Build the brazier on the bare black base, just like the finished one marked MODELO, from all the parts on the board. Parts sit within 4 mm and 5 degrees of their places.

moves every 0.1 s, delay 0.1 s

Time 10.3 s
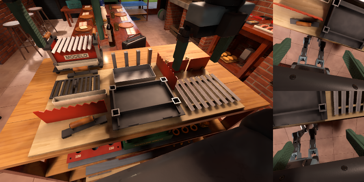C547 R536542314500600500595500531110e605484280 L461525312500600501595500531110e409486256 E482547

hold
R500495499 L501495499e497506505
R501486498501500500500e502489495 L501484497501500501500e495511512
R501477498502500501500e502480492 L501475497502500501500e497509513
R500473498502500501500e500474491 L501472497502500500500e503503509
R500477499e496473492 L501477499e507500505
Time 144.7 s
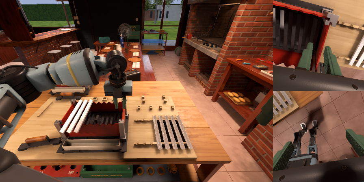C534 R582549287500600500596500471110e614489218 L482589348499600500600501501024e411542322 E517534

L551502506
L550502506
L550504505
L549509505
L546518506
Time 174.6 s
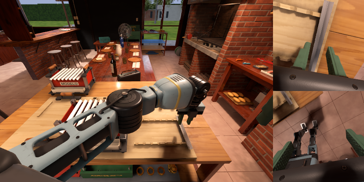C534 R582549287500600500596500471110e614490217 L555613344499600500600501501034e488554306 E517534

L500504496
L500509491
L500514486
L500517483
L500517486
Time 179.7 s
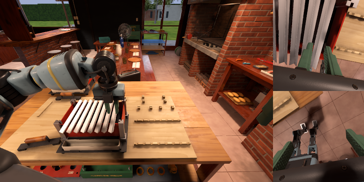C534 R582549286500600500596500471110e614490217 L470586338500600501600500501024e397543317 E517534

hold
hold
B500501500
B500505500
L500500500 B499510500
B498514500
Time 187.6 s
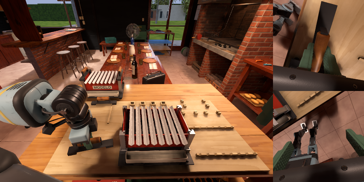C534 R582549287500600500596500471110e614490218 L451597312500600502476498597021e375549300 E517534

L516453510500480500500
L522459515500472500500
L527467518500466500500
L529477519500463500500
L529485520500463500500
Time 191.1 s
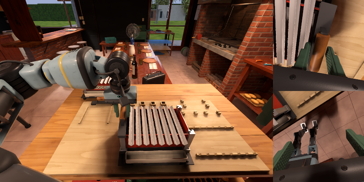C534 R582549287500600500596500471110e614490217 L482584332500600501400500499032e406538320 E517534

L499467501500499500500
L493472512500491500508
L483487528500480500500
L477504539500473500500
L475517543500471500500
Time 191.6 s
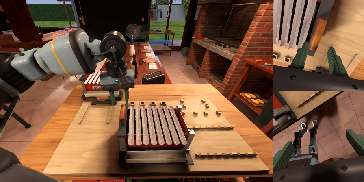C534 R582549287500600500596500471110e614490218 L477572340500600501402500479040e404534319 E517534

L475524543500471500500
L475526542500471500500e492509498
L475525542501471500500
L475525542501471500500
L474526543501471500500
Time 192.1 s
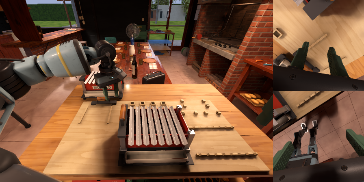C534 R582549286500600500596500471110e614490217 L464583360499600500425500434040e401538318 E517534

L475526544501471500500
L476526543500471500500
L476526543500471500500
L477524540501473500500
L479521535501476500500
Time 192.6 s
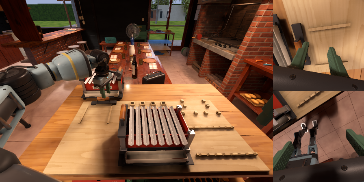C534 R582549286500600500596500471110e614490217 L450598384499600499471499404040e406544321 E517534

L484517529501480500500
L489512520501486501500
L494507512501492501500
hold
hold
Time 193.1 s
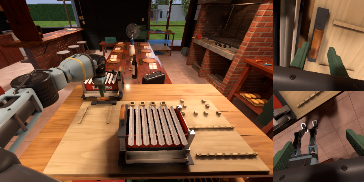C534 R582549286500600500596500471110e614489217 L441606397499600500504500400040e418549324 E517534

hold
hold
L497507501
L494516501
L495523501
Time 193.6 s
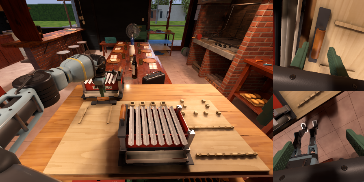C534 R582549287500600500596500471110e614490217 L440608397498600500503500400040e417550324 E517534

L497525501
L499522500
L500517500
L500509500
hold
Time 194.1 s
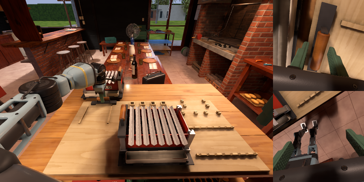C534 R582549286500600500596500471110e614490217 L439619397498600500503500400040e419555324 E517534

hold
L500500500500499500460
hold
hold
hold
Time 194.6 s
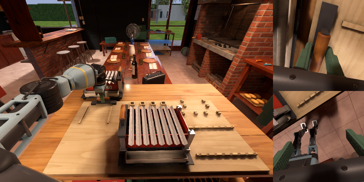C534 R582549286500600500596500471110e614490217 L439619397498600500504500400021e419555324 E517534

L500498500
L500490500
L501478500
L503464498500502500500
L507454495500504500500
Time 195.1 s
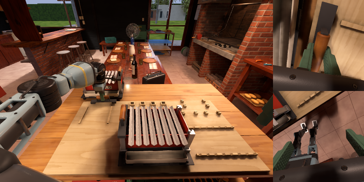C534 R582549286500600500596500471110e614489217 L439613397498600500504500400021e417551323 E517534

L514451491500506500500
L520453487500508500500
L527459483500511500500
L533466480500514500500
L539474477499516500500
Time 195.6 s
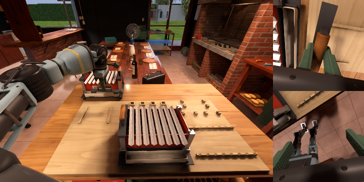C534 R582549286500600500596500471110e614490217 L450589391498600501488501401021e414540323 E517534

L542481474499518500500e507488500
L542489474500518500500
L541493474500518500500
L542495474499518499500
L542496474499518500500
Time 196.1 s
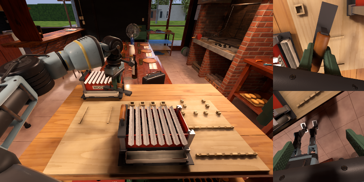C534 R582549286500600500596500471110e614490217 L473581377499600501456501410021e420536323 E517534

L542497474500518500500
L543497474500518500500
L542496475500518500500
L542496475500518500500
L542496474500518500500
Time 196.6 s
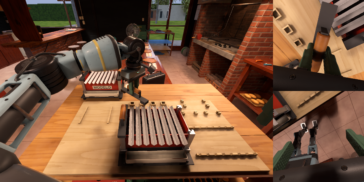C534 R582549286500600500596500471110e614489217 L496579363499600501428500431021e432535325 E517534

L542496474500518500500
L542496474500518499500
L542496475500518499500
L541496475500518500500
L542496475500518500500
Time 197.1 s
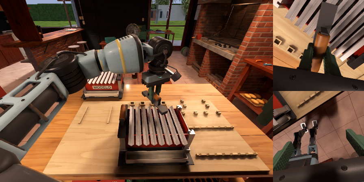C534 R582549286500600500596500471110e614489217 L520577349500600501408500460021e450534323 E517534

L542496475500518500500
L541496475500517500500
L539497476500516500500
L534499479501515500500
L523505486501510499500
